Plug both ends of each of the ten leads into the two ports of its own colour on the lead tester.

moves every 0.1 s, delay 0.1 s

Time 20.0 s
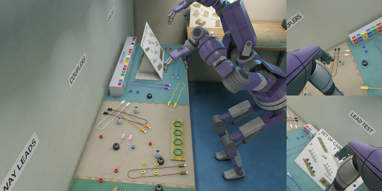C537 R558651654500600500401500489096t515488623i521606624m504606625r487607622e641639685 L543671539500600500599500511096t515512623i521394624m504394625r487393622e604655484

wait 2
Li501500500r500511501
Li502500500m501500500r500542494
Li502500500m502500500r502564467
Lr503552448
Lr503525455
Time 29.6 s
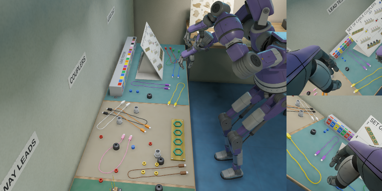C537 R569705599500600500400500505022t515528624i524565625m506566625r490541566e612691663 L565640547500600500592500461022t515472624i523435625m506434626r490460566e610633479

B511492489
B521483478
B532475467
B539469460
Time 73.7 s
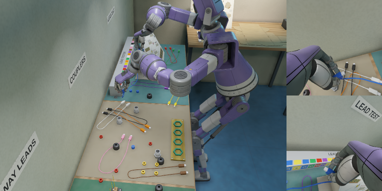C537 R490677600500600500440500580008t515534624i523557626m505557625r490543556e530631650 L468701525500600500595499531007t515465624i524442625m507442626r489457556e538651472

R478557498500535500500e487520464
R480560499500535500500 L500500500
R481558499500533501500
R483558499500531501500t502519493
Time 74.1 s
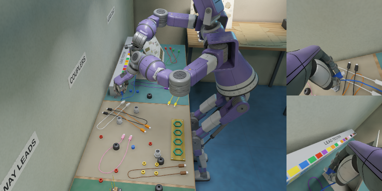C537 R481701599501600500485500599008t515534624i523557626m505557625r490543556e525643636 L468701525500600500595500532007t515465624i524442625m507442626r489457556e538651472

R486552499500524501500
R492545499500514500500
R496537500500506501500
R498531500499502501500
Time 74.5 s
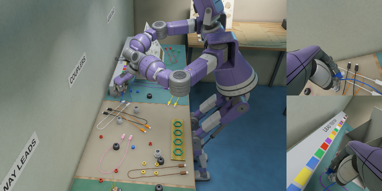C537 R477720599500600501509499600008t515534624i523557626m505557625r490543556e525656625 L468701524500600500595500532007t515465624i524442625m507442626r489457556e538651472

R498525500
R497514500
R497506501
R498500500
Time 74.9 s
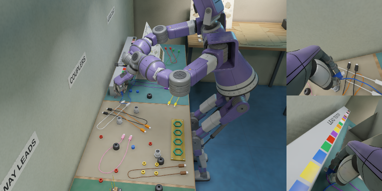C537 R476727599500600500510500600008t515534624i523557626m505557625r490543556e526660623 L468701525500600500595500532007t515465624i524442625m507442626r489457556e538651472

hold
hold
R499500500
R497500500
R496499500501500500500
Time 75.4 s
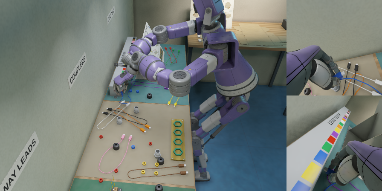C537 R475727599500600500510500600008t515534624i523557626m505557625r490543556e526660623 L468701525500600500595500532007t515465624i524442625m507442626r489457556e538651472

R495499499
R494500500
R494500500500500501500
R496501500500500505500
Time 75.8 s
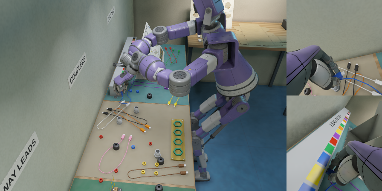C537 R473726599500600500510500600008t515534624i523557626m505557625r490543556e526660620 L468701525500600500595500532007t515465624i524442625m507442626r489457556e538651472

R497502500501500509500
R497502501501500509500
R497501500501500507500
hold
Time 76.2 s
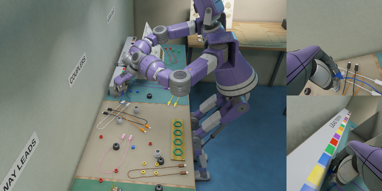C537 R473727599489599502510499600008t514535624i523557626m505557625r490543556e526660623 L468701525500600500595500532007t515465624i524442625m507442626r489457556e538651472

R497500500
hold
hold
R496500500499500499500t504522492i498487495m500490496
